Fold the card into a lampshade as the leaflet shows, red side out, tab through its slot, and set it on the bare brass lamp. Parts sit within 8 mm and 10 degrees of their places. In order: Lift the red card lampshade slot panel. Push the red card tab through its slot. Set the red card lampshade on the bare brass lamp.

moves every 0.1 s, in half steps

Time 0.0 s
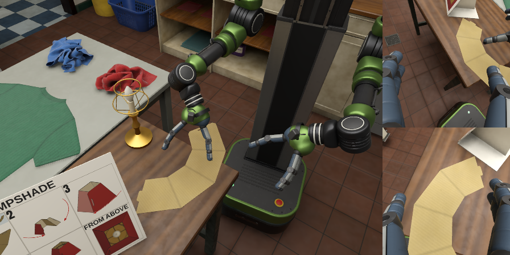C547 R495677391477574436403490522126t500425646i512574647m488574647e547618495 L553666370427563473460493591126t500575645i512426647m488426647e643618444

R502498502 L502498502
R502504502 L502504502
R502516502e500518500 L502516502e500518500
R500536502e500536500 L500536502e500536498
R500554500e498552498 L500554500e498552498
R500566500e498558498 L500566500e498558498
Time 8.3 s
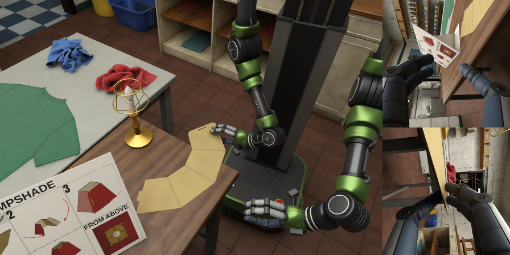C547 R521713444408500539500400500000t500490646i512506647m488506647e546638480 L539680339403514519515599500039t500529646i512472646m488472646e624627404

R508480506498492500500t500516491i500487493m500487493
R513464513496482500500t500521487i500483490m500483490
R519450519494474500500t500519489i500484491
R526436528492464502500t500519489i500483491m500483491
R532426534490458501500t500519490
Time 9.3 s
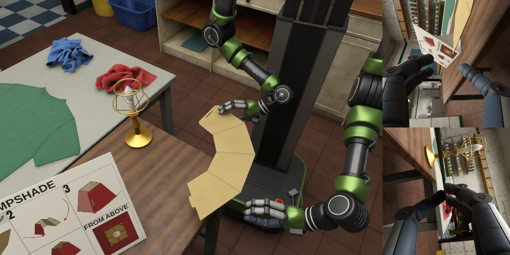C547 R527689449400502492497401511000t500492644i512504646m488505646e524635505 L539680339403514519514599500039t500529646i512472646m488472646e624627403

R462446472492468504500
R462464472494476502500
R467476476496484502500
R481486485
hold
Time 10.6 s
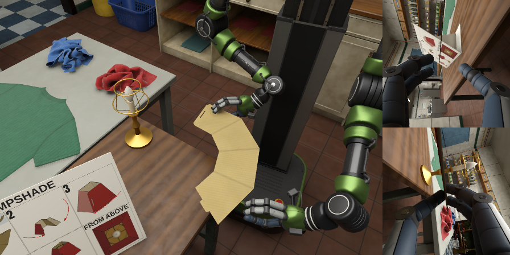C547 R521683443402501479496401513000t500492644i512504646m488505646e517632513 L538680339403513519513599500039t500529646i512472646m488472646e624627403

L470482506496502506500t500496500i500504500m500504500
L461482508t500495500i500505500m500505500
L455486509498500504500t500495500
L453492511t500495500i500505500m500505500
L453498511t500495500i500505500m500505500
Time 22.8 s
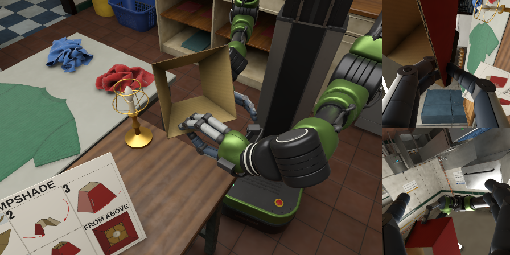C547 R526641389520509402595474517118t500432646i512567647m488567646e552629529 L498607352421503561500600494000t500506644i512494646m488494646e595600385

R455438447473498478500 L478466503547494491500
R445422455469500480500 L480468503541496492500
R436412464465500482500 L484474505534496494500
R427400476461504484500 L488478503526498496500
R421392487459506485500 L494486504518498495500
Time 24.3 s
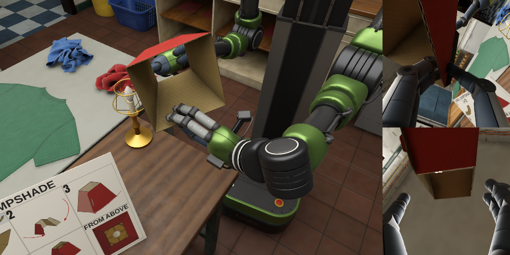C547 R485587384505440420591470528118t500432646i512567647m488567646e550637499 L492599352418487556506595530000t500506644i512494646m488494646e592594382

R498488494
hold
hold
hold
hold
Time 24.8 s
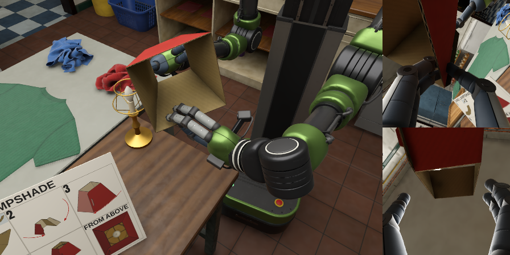C547 R484586383505439421591470529118t500432646i512567647m488567646e549637498 L492599352418487556506595530000t500506644i512494646m488494646e592594382

hold
hold
L504498502
R506498500 L506498502
hold
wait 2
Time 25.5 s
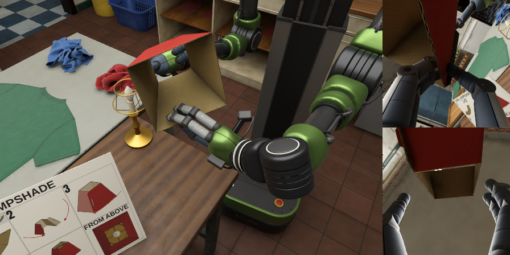C547 R485586383505439421591470529118t500432646i512567647m488567646e549637498 L492599352418487556506595530000t500506644i512494646m488494646e592594382

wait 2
R504498500502500502500 L504498504502498500500
R508494496504500506500 L506500506506498498500
R513490489509498511500 L508502508510496497500
R517488481511496513500 L509504511514494495500
R520486475513492511500 L511504513516494495500
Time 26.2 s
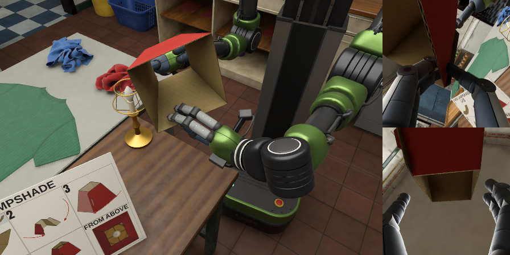C547 R486585381508442419592473528118t500432646i512567647m488567646e548637497 L493599352417486554507594534000t500506644i512494646m488494646e593596383

R518486473516492507500 L511506515518492495500
R516486473516492503500 L509504515516494497500
R512488473516494501500 L509504515516494497500
R509492479512496499500 L507502510512496497500
R505494484510496499500 L506502508510496497500
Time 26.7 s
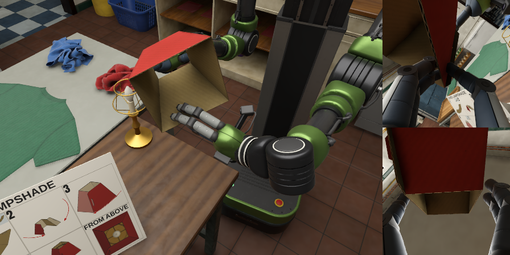C547 R488583376513450414591472530118t500432646i512567647m488567646e545638494 L494601355414483549508589545000t500506644i512494646m488494646e595602386

hold
L504500504
hold
hold
R504498500
Lt500485493m500518490
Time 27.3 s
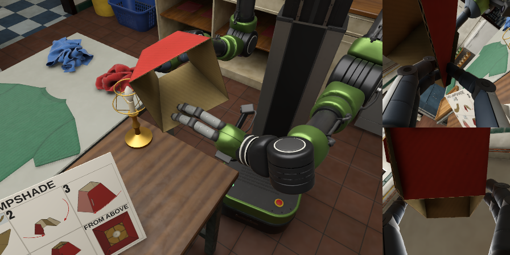C547 R488583375514453413591471530118t500432646i512567647m488567646e544638492 L494601355414483547508588547000t500506644i512494646m488494646e596603387

hold
hold
R502498502t500504500i500497500m500495500
Rt500505500i500496500
Rm500495500
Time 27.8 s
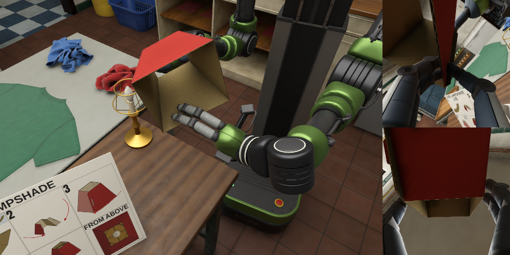C547 R489583374514453413591471530112t500435646i512564647m488563647e544638492 L494601355414483547508588547000t500507645i512494646m488494646e596603387

Rt500505500i500496500m500495500
Rt500505500i500497499m500495500
Ri500497499m500495500
Rt500504500i500496500m500495500
Rt500505500i500495500m500495500
Ri500495500m500495500
Rt500505500i500495500m500495500
Rt500499500i500501500m500494500
Rt500503500i500498500m500498500
Rt500505501i500496501m500497501
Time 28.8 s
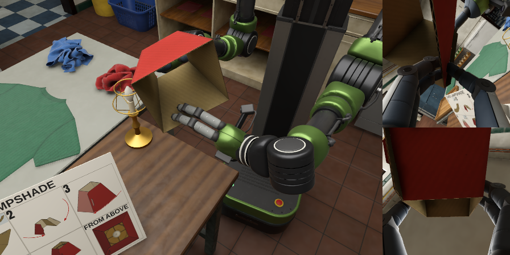C547 R489583374514453413591471530094t500443645i512557646m488552646e544638492 L494601355414483547508588547000t500507645i512494646m488494646e596603387

hold
Rt500506501m500496501
Rt500505500i500495500
Rm500495500
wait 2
Lt500488494i500513493m500513493
Lt500496498i500505498m500505498
Lt500501500i500499500m500499500
Lt500502500i500498500m500498500
Lt500503500i500497500m500497500
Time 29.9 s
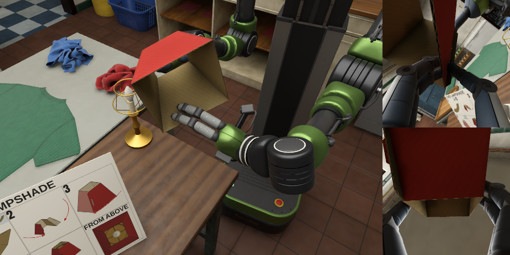C547 R489583374514453413591471530092t500444645i512556646m488552647e544638492 L494601355414483547508588547000t500509645i512492646m488492646e596603387

Lt500504500i500496500m500496500
Lt500507500i500494500m500494500
Lt500505500
Lm500496500
Li500498501
Lt500505501i500494501m500494501
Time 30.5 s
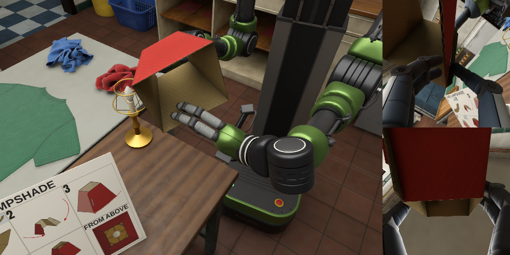C547 R489583374514453413591471530092t500444645i512556646m488552647e544638492 L494601355414483547508588547013t500516645i512486646m488486646e596603387

R502498502 L506498500t500508501i500491501m500491501
R500498504 L508498498t500508500i500492500
R496496506 L512500497t500505500
R494496508 L516500495
R489496509 L523502491
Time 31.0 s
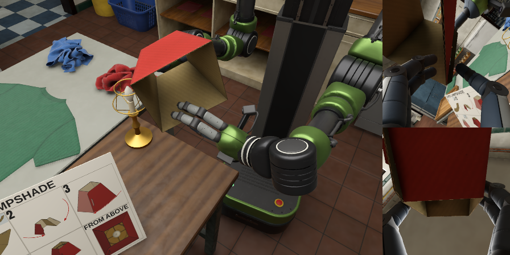C547 R488582375514453413591471530092t500444645i512556646m488552647e544638492 L495601354414483547508588547029t500524646i512478647m488477647e596603387

R485498513502502500500 L529504488
R477500517508502500500 L533504482500498500500
R471506520514506501500 L535506478t500504500i500496500m500496500
R462512526522508501500 L536506468500494500500t500512500i500488500m500488500
R456520529530510502500 L536506462500492500500t500520500i500480500m500480500
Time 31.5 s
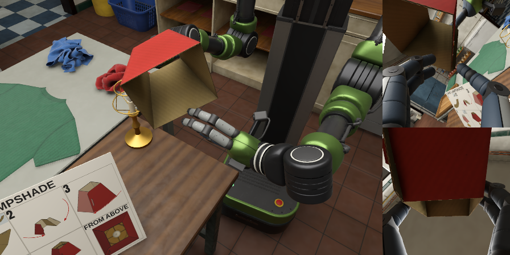C547 R483583378512458410592469526092t500444645i512556646m488552647e544638492 L501602350413483546508588547037t500527646i512474647m488474647e600605386

R450524535536514502500 L534506460500490498500
R448528539542516501500 L532506460500490498500
R445530541546518501500 L526504468500492498500
R443528541548518501500 L520504475500494498500
R443524543550520499500
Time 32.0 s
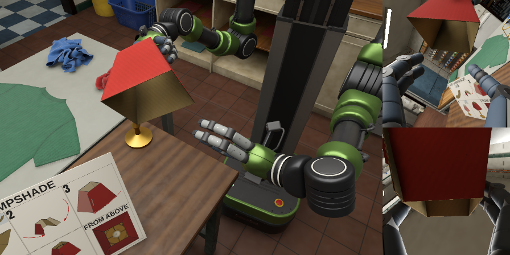C547 R472590384503484401594466508092t500444645i512556646m488552647e542638489 L506604343410484541506588548070t500544646i512457647m488457647e603605384

R445522543550520499500 L506500492500498500500
R447518547550520499500
R449516547548522499500
R453512549548522499500
R455512551548522499500
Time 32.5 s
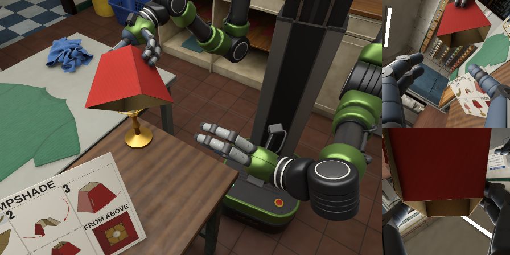C547 R461595393489517402593466484092t500444645i512556646m488552647e534638483 L507604342410484540506587548070t500544646i512457647m488457647e603605383

R457512555548522499500
R458514558548522499500
R464516562548522497500
R466520566548524497500
R470524570548524497500
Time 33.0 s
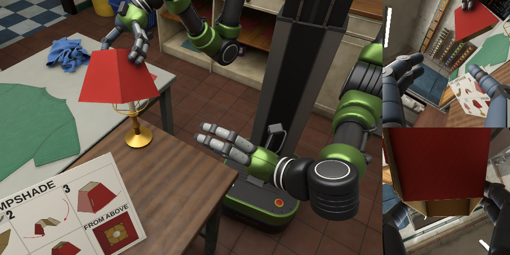C547 R452599404476548415588474460092t500444645i512556646m488552647e524635476 L507604342410484540506587548070t500544646i512457647m488457647e603605383

R473530575548522495500
R477536581548522495500
R481542587549520493500
R485546589549520493500
R488548591547518493500
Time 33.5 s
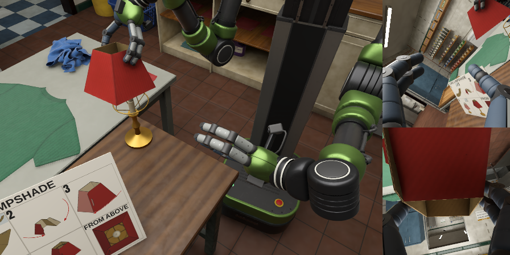C547 R447607420467572439580487442092t500444645i512556646m488552647e520634473 L507604342410484540506587548070t500544646i512457647m488457647e603605383

R493546584540516494500
R496542574534514494500
R499532556526510496500
R499522542520508497500
hold
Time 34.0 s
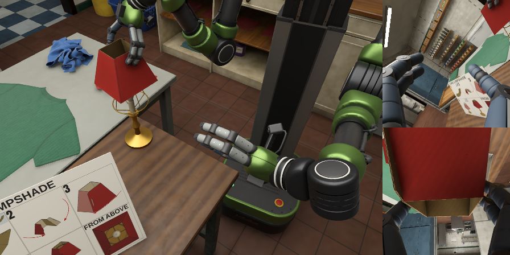C547 R445615434466585460575499434092t500444645i512556646m488552647e522635475 L507604342410484540506587548070t500544646i512457647m488457647e603605383

hold
hold
R504500502
hold
hold
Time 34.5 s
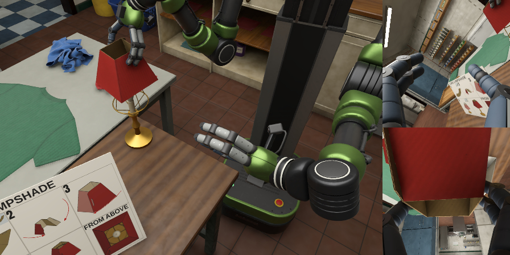C547 R445616436466586463574500433092t500444645i512556646m488552647e522635476 L507604342410484540506587548070t500544646i512457647m488457647e603605383

R502506502
R502516500
R504534500498500504500
R504550500
R504566500498500506500
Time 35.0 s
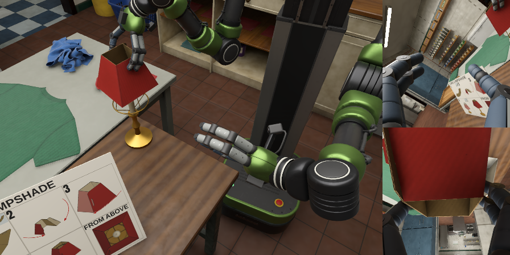C547 R445622435464585462574501433092t500444645i512556646m488552647e526636478 L507604342410484540506587548070t500544646i512457647m488457647e603605383

R504578500498500506500
R504582500
R504580500
R502572502
R502564502
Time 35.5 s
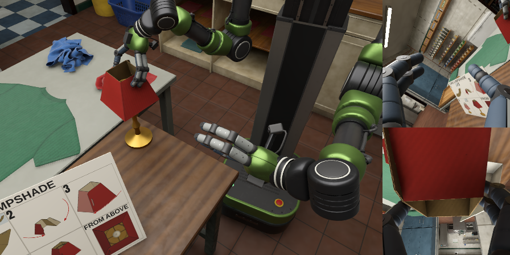C547 R445637435463584461574502433092t500444645i512556646m488552647e537638486 L507604342410484540506587548070t500544646i512457647m488457647e603605383

R502554502
R504544502
R504534502
R502526502
R502520502
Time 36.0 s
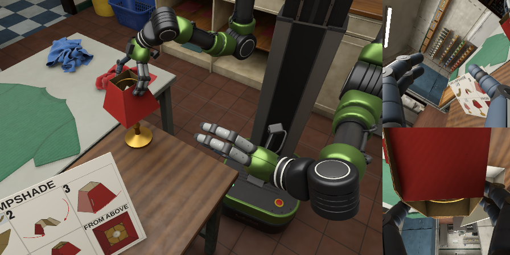C547 R445645435463584461574502433092t500444645i512556646m488552647e542638489 L507604342410484540506587548070t500544646i512457647m488457647e603605383

R502514502
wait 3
Rt500504501i500497501m500498500
Rt500501500i500499500m500499500
Rt500499500i500501500m500501500
Rt500498500i500502500m500502500
Rt500497500i500504500m500504500
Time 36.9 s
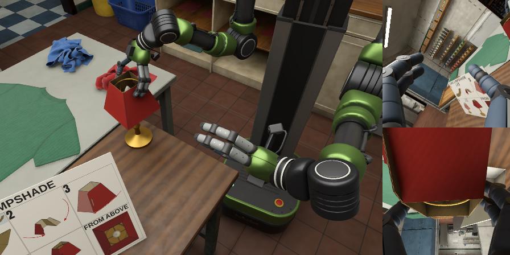C547 R445646435463584461574502433095t500443645i512557646m488553647e543638490 L507604342410484540506587548070t500544646i512457647m488457647e603605383

Rt500496500i500505500m500505500
Rt500494500i500505500m500508500
Rt500496500i500503500
hold
hold
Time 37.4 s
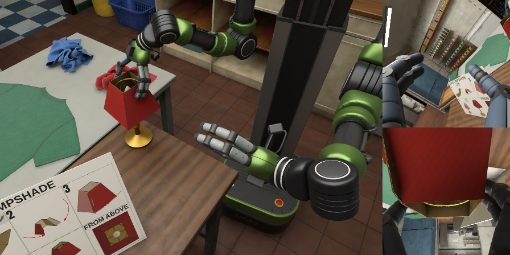C547 R445647435463584461574502433108t500437645i512562646m488562647e543638490 L507604342410484540506587548070t500544646i512457647m488457647e603605383

Rt500496500i500503500m500504500
R502494500t500491500i500508500m500509500
R502488500
R504476502t500495500
R504462502
R508444504
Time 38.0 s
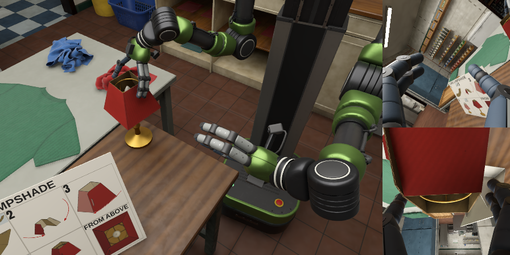C547 R445644435463584461574502433125t500428645i512570646m488571647e542638489 L507604342410484540506587548070t500544646i512457647m488457647e603605383

R510430505
R512420507
R510420507
R508432504
R506448504
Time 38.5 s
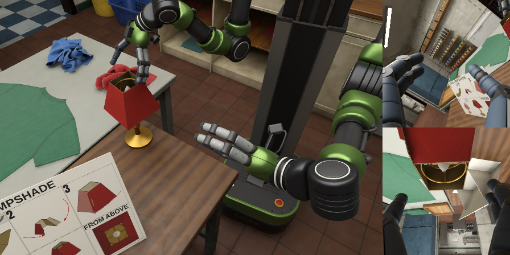C547 R447630436463584461574502433125t500428645i512570646m488571647e536638485 L507604342410484540506587548070t500544646i512457647m488457647e603605383

R504468502
R504482502
hold
hold
hold
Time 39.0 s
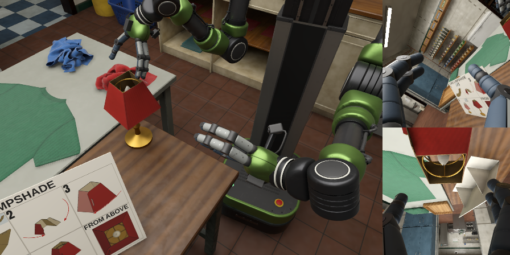C547 R447626436463584461574502433125t500428645i512570646m488571647e533637483 L507604342410484540506587548070t500544646i512457647m488457647e603605383

hold
R502490494498498502500
R501480484496496506500
R500460468491492510500
R499444454489490515500
R497432444487486517500
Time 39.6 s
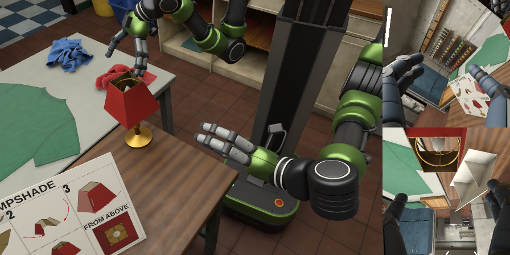C547 R447620431460581456576503436125t500428645i512570646m488571647e531637481 L507604342410484540506587548070t500544646i512457647m488457647e603605383

R498430440487486519500
R499440448489488517500
R500454460491490513500
R501472478
hold
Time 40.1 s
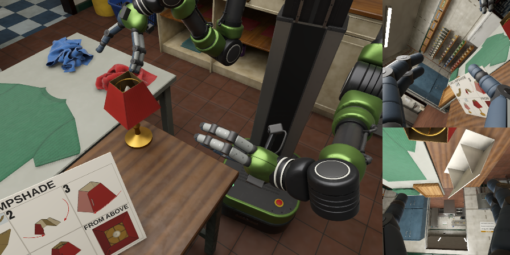C547 R446611422456574449580507441125t500428645i512570646m488571647e527636477 L507604341410484540506587548070t500544646i512457647m488457647e603605383

hold
R502496500
hold
hold
hold
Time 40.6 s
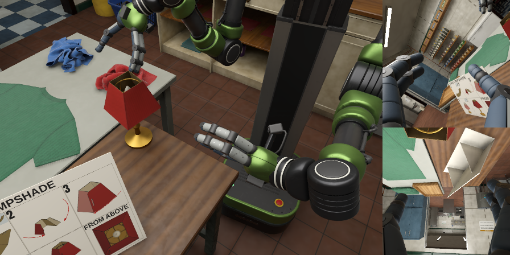C547 R446610422456574448580507441125t500428645i512570646m488571647e527636477 L507604342410484540506587548070t500544646i512457647m488457647e603605383

hold
hold
hold
hold
hold
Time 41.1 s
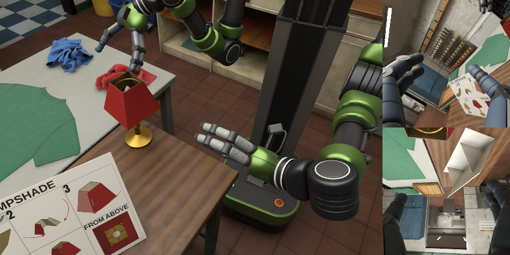C547 R446610422456574448580507441125t500428645i512570646m488571647e527636476 L507604342410484540506587548070t500544646i512457647m488457647e603605383

done
